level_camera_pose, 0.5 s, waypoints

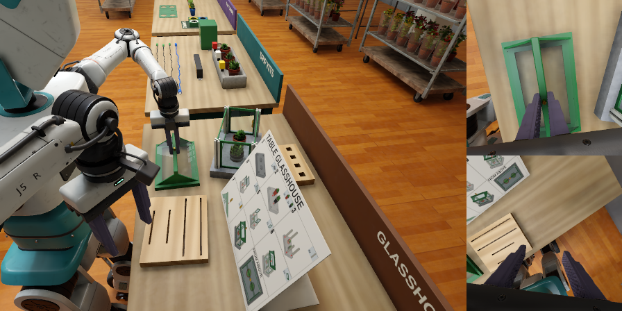R -183 466 307, 0 100 0, -55 0 -84, 72. L -200 690 815, 0 100 0, 98 0 18, 13. Base. Camera 768, 2 66 75, 100 -3 0
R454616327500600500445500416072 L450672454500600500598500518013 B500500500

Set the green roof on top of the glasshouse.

R454617327 L457638455500600500600500508000
